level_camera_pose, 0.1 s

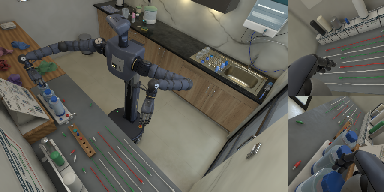R -756 1013 977, 0 100 -1, 76 -1 -64, 56, tips 15 11 125, 24 83 126, 6 83 125, -10 40 66, -22 40 59. L 89 868 612, 0 100 0, 25 0 97, 96, tips 15 12 123, 21 -106 124, 4 -106 125, -13 -107 122, -28 -104 102. Base. Camera 2079, 8 74 67, 99 -11 0
R311753494500600499576499436056t500500500i500500500m500500500r500500500l500500500 L522717403500600500525500597096t500500500i500500500m500500500r500500500l500500500 B500500500

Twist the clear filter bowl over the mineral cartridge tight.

R311753494500600500590500456057
